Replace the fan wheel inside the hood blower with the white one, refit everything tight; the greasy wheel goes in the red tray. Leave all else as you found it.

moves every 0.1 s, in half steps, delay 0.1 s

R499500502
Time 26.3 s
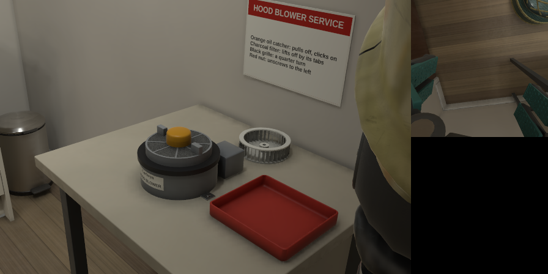C526 R528578287499600500469500595112e483437213

B500500503
B500500512
B500500525
R502498504 B500500537
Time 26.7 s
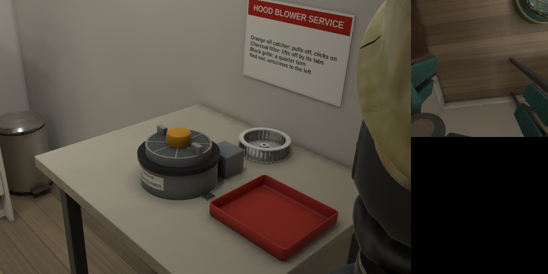C526 R529578291499600500467500594112e485437215

B500500548
R499500504 B500500557
R499500504 B500500565
B500500571
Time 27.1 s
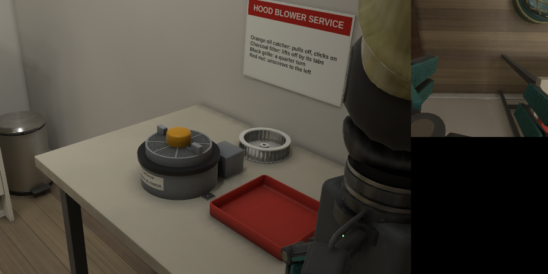C526 R534578319499600500453500588112e501437234

B500500575
B500500576
B500500576
B500500574
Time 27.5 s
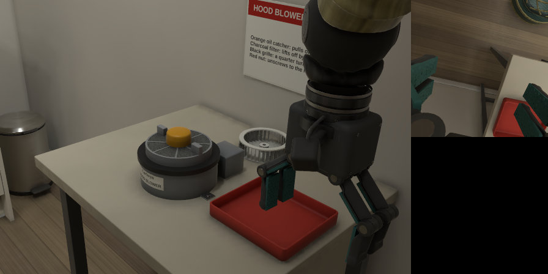C526 R534578359499600499434500575112e521437269

B500500569
B500500562
B500500553
B500500544
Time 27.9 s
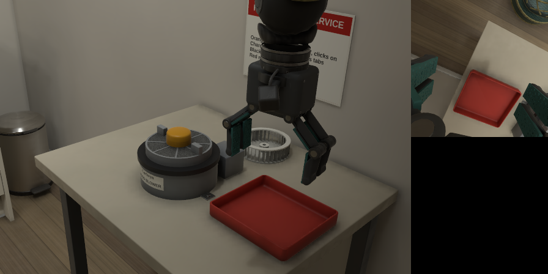C526 R526578395500600499420500560112e532437305

B500500533
R500498497 B500500521
hold
R499500494
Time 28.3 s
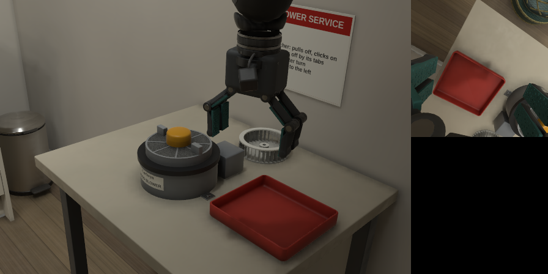C526 R521578409500600499415500553112e534437323

hold
hold
hold
R481500529500518500500
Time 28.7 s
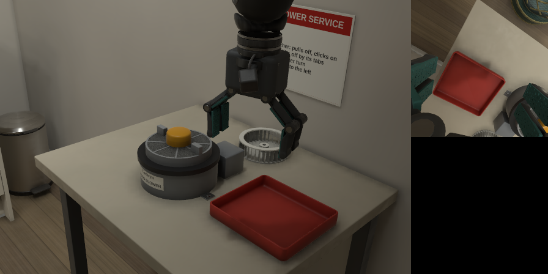C526 R521578408500600499415500553112e534437323

R463500555501538498500
R450500576501556498500
R444500586500572500500
R443500588502580501500
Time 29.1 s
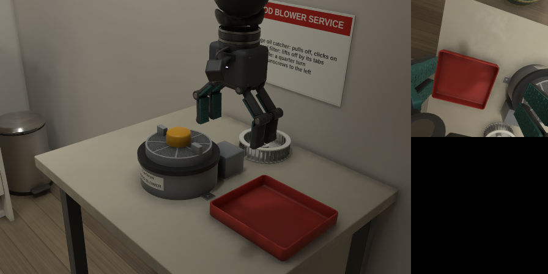C526 R513579421501600500437501578112e533434337

R444502586502580501500e468484611
R443502588502580501500e461482610
R445504589502582501500e456488609
R443504591502582501500e453490604
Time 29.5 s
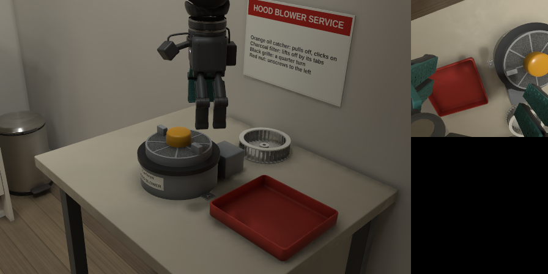C526 R501579440500600499494501600112e525431362

R443504588502580501500e446492603
R446506585502580501500
R449510577502578501500
R462510559500562500500
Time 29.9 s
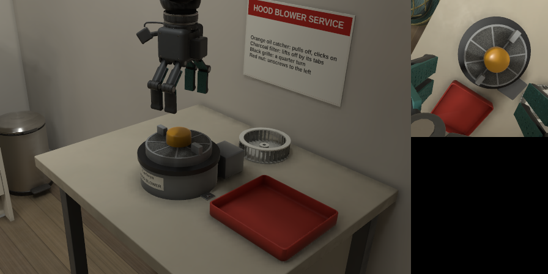C526 R489581459500600499553501585112e514429385

R475510539501540498500
R488506518503520500500
R496502505
hold
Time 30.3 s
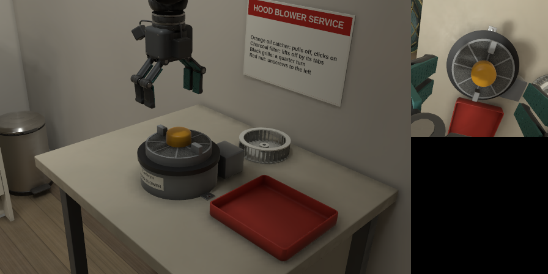C526 R484583466500600500573500568112e506430396

hold
R511530499500500500460
R524560496497500500500e509544520
R525576498e505554528
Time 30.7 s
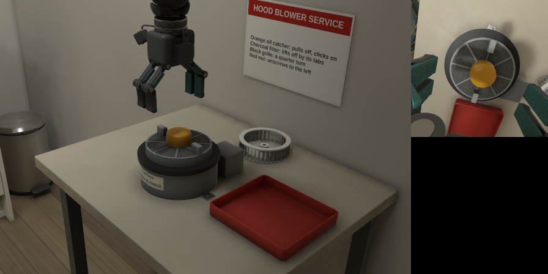C526 R486587466500600500573500568108e507431397

R516574500
R504560498
R498538499
R499518502
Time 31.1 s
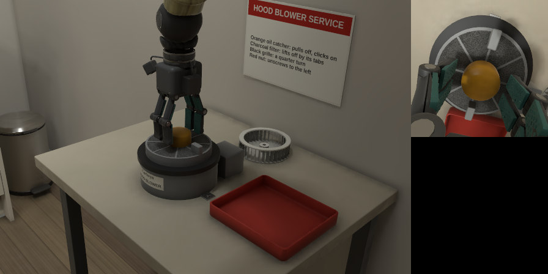C526 R489602466500600499573501568072e508444403

R500506500
hold
R498498499500500500468
hold
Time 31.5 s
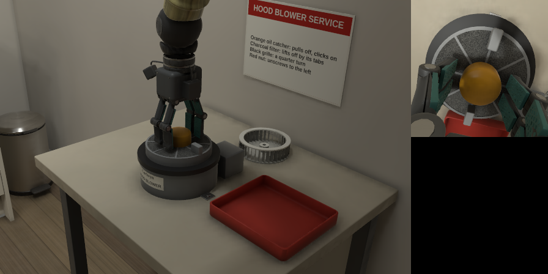C526 R489603466500600499573501568066e508444403

hold
R498500499
hold
hold
R498476499
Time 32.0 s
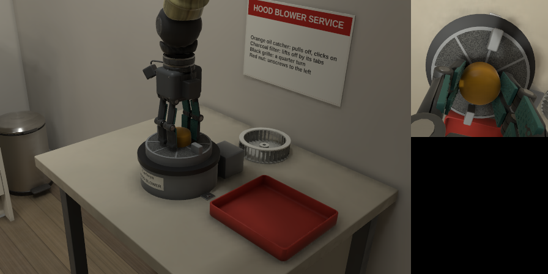C526 R489603466500600499573501568051e508444403

R498452493
R495452462e501448470
R490468427
R489492403
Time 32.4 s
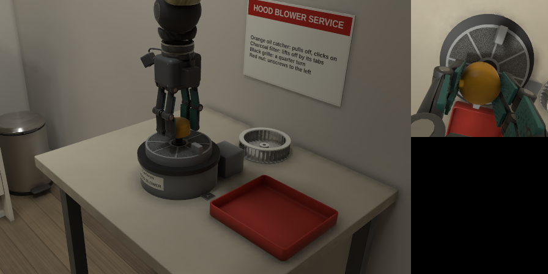C526 R488594458500600499573500568051e508434397

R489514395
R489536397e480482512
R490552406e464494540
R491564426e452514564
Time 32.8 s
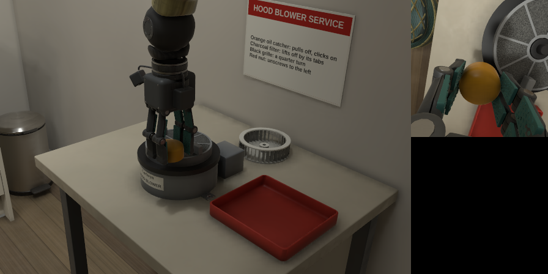C526 R486600438500600500573500568051e506430397

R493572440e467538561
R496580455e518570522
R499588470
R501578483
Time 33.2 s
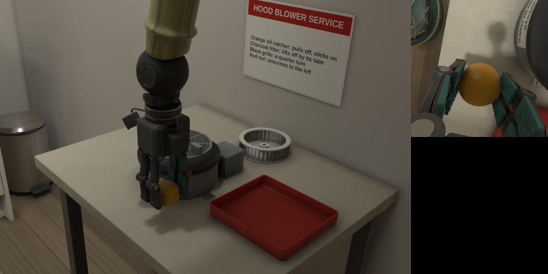C526 R485619425500600499573501568051e505444406

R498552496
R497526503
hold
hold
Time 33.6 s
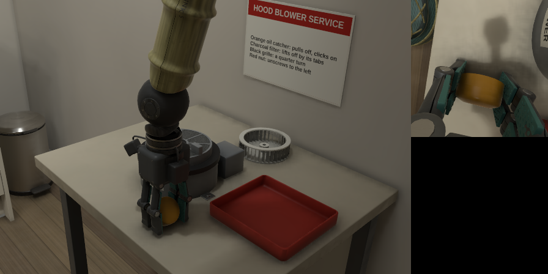C526 R484626425500600499573501568049e509452406

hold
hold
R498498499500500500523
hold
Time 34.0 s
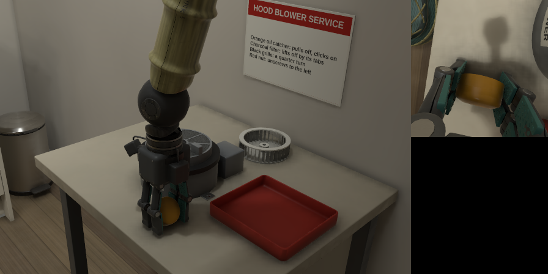C526 R485626425500600499573501568049e509452405

R500500500
hold
hold
hold
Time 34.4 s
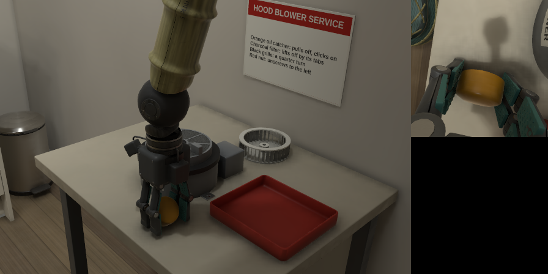C526 R485626425500600499573501568065e510452405

hold
hold
R500494500
R500470500
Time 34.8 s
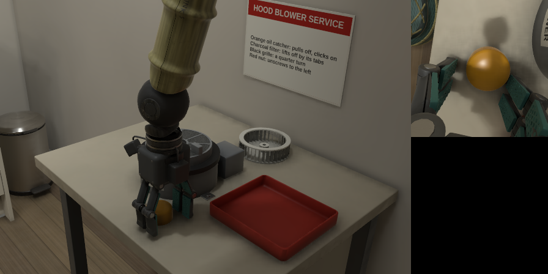C526 R485626425500600499573501568072e509452405

R500442503500500500464
R504424517e448416516
R513420534e472424490
R521422553e522450445
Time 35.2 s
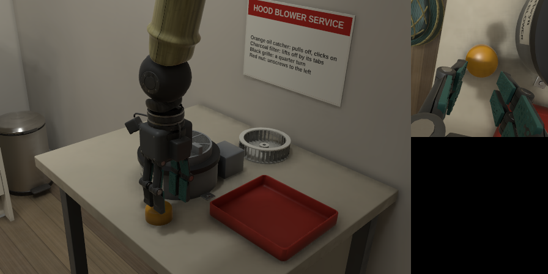C526 R486613427500600499573500568036e504440406

R530428564500500500500e547472425
R535434571e554492422
R534440578e547506437
R536454579e532514464
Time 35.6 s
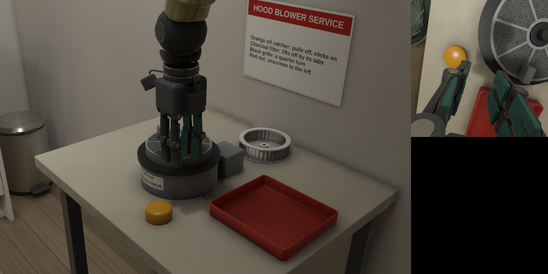C526 R492598442500600499573501568036e511433392

R533476574e518522491
R523516550e507532514
R511548525
R504552508
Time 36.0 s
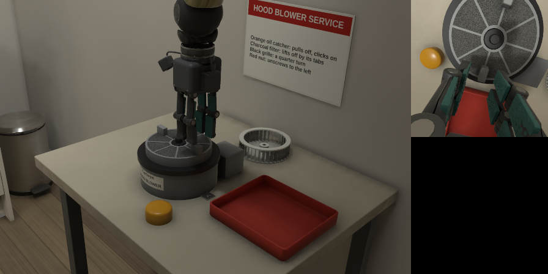C526 R498597455500600499573501568036e516438389

R500538503
R498518499
hold
R499500502
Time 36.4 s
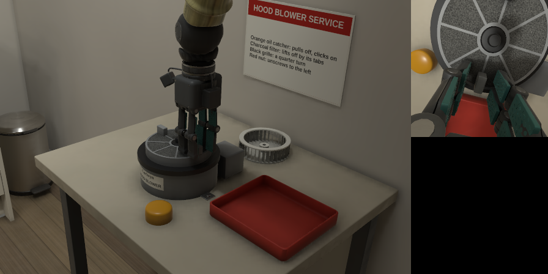C526 R499603455500600499573501568036e516444393

R499500502500500500464
hold
R500500497
hold
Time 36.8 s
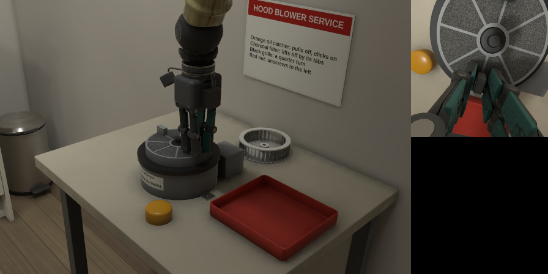C526 R499603455500600499573501568011e516444393

hold
R500500500
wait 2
R500476500
R499452502
R496440502
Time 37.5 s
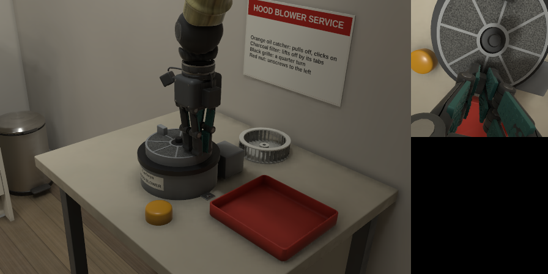C526 R499602455500600499573501568011e516443392

R485444506
R460456524e476468514
R431474539
R414490548
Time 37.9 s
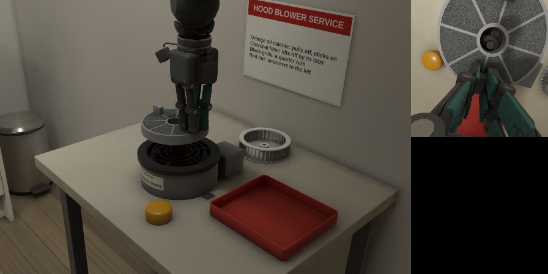C526 R495591457500600499573501568011e514435390

R408504549
R411516548e447512570
R415528546e446520572
R419542545e447532570
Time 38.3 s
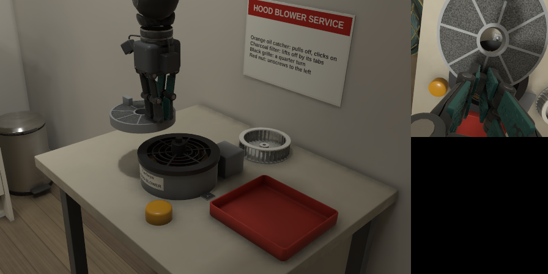C526 R476591468500600499573501568011e503435404

R427554541e448542569
R436570533e454554565
R451580527e459562559
R470584517
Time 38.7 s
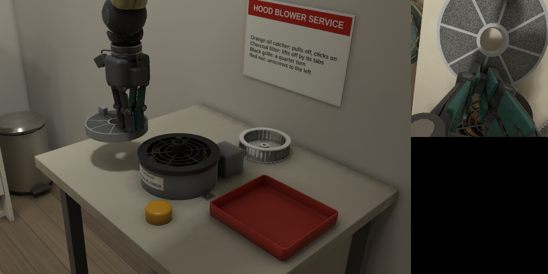C526 R460603477500600498573501568011e491444420

R485578509
R496556502
R498534499
R501514498
